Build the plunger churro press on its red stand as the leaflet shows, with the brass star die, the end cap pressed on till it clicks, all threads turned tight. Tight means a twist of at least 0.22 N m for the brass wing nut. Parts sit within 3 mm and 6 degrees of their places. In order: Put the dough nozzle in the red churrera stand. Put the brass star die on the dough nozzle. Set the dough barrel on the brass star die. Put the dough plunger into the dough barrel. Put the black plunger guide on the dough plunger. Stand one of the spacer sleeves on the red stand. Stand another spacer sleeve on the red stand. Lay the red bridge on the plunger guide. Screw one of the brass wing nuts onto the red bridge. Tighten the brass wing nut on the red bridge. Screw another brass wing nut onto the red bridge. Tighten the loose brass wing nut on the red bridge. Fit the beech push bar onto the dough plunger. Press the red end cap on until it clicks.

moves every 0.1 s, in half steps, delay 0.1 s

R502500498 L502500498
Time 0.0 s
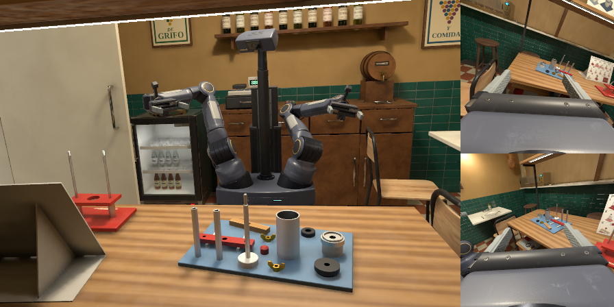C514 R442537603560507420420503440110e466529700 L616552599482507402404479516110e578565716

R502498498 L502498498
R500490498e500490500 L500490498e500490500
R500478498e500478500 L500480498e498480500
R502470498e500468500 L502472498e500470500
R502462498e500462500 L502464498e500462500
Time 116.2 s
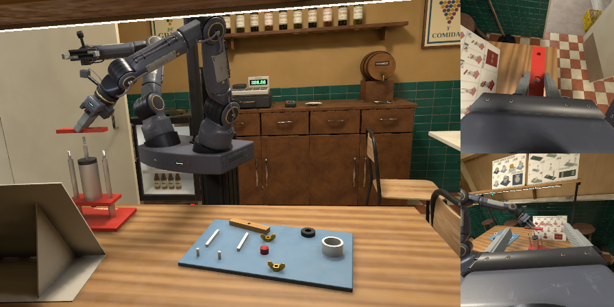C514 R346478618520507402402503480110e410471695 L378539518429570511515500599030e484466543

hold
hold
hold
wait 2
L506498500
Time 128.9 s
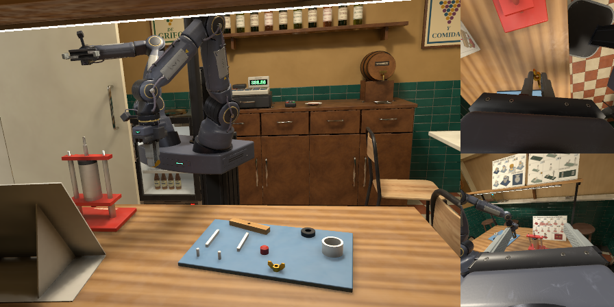C514 R346479618520507402402503480110e410471695 L430568517500600500545500589015e480462551

L408464555500498500500
L408464551
L406464549500498502500
L405464541500496502500
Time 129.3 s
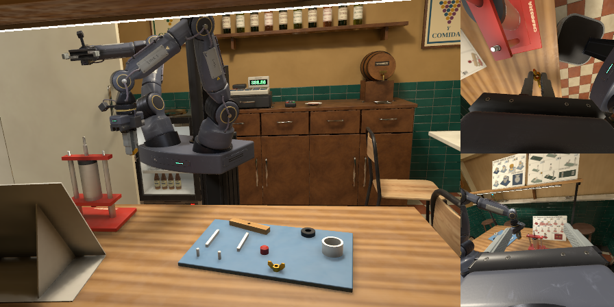C514 R345479618520507402402503480110e410471695 L410561528501600500543500590015e470462554

L400462534
L401462520500498500500
L398462504500498500500
L400466482500498502500
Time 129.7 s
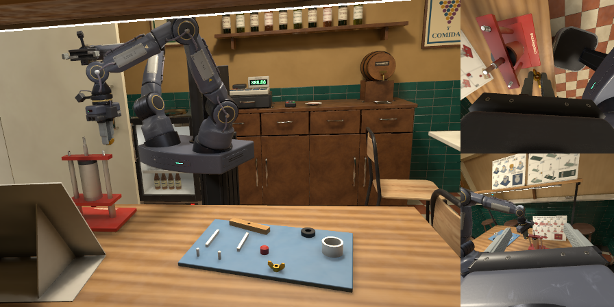C514 R345479618520507402402503481110e410471695 L388553534501600500541500591015e455467556

L407472461500498502500
L425484444
L445496440
L466506452
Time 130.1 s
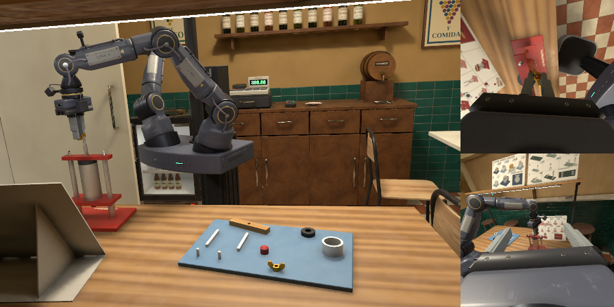C514 R345479618520507402402503481110e410471695 L369548525501600501540499592015e440479552

L484514473
L495516488
L502514496
L504510500
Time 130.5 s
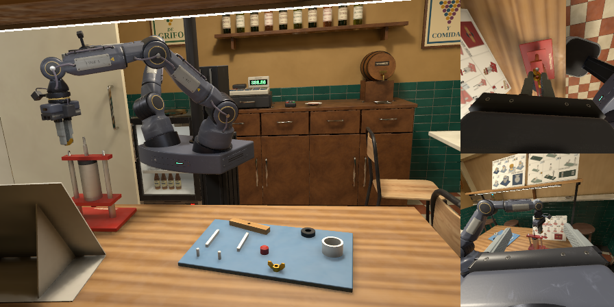C514 R345479618520507402402503480110e410471695 L365551520500600500540499592015e437483550

L504506500
L502502502
L502500502
hold
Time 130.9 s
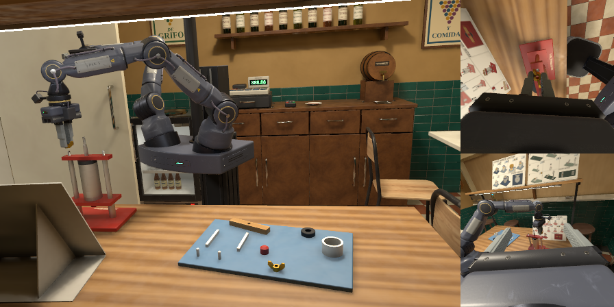C514 R345479618520507402402503480110e410471695 L365553520500600500540500592015e437483550

hold
hold
hold
L506498500
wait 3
